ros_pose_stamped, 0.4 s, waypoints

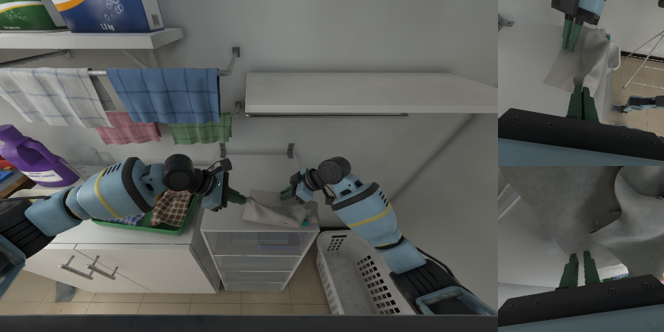R 529 -128 900, 20 53 -82, -94 35 0, 11. L 461 25 966, 13 -69 -72, -99 -3 -15, 2. Base. Head 0 43. Camera 152 0 1397, 73 0 -68, 0 -100 0
right_pose: {position: {x: 0.5286, y: -0.1282, z: 0.8997}, orientation: {x: -0.545, y: 0.783, z: 0.170, w: 0.246}}
right_gripper: {position: 0.0114}
left_pose: {position: {x: 0.4608, y: 0.0246, z: 0.9661}, orientation: {x: 0.645, y: -0.665, z: 0.315, w: 0.208}}
left_gripper: {position: 0.0020}
base: {forward: 0.0000, left: 0.0000, turn_left: 0.000}
head: {pan: 0.001, tilt: 0.749}

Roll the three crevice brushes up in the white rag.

right_pose: {position: {x: 0.5297, y: -0.1282, z: 0.8971}, orientation: {x: -0.545, y: 0.783, z: 0.170, w: 0.246}}
left_gripper: {position: 0.0030}
base: {forward: 0.0000, left: 0.0001, turn_left: 0.000}
head: {pan: -0.002, tilt: 0.748}
